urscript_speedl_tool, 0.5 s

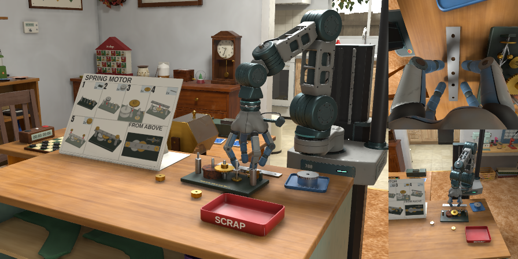R 162 394 1264, 0 100 0, -98 0 -18, 60, tips 0 -40 157, 39 0 158, 0 39 158, -39 0 158. Base. Camera 423, 0 23 97, 100 1 0

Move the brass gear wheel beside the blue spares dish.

speedl(in_tool([0.101, 0.094, -0.152, 0.00, 0.00, 0.00]), a=5)
rq_move(145)
set_thumb([0.000, 0.000, 0.000])
set_index([0.000, 0.000, 0.000])
set_middle([0.000, 0.000, 0.000])
set_ring([0.000, 0.000, 0.000])
set_base([0.000, 0.000, 0.000])
